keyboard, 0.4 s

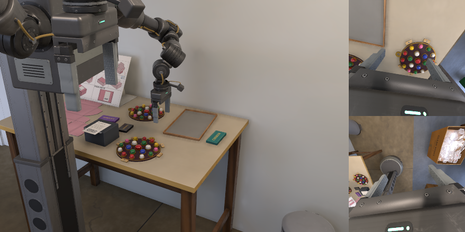R -128 188 509, 0 100 0, -30 0 -96, 110. L -54 623 1358, 0 100 0, -39 0 -92, 110. Base. Camera 779, 0 42 91, 100 0 0

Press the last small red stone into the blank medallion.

L> d2 r8 s1
